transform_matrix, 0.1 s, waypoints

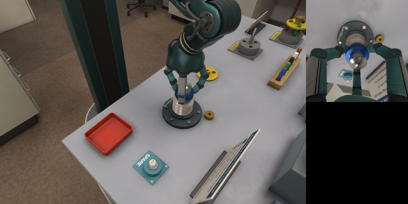R 555 -39 96, 7 2 -100, 99 13 7, 47, tips 0 -31 152, 27 16 152, -29 17 152. Base. Camera 831 -360 516, -53 40 -74, 62 79 -2
matrix: -0.132 0.989 0.067 0.555 0.991 0.131 0.019 -0.039 0.010 0.069 -0.998 0.096; gripper: 0.047; thumb: 0.000 -0.031 0.152; index: 0.027 0.016 0.152; middle: -0.029 0.017 0.152
base: 0.000 0.000 0.000

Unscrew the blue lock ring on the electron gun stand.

matrix: -0.582 0.811 0.059 0.558 0.813 0.581 0.038 -0.039 -0.004 0.070 -0.998 0.098; gripper: 0.033; thumb: 0.000 -0.001 0.138; index: -0.007 -0.004 0.130; middle: 0.007 -0.004 0.130
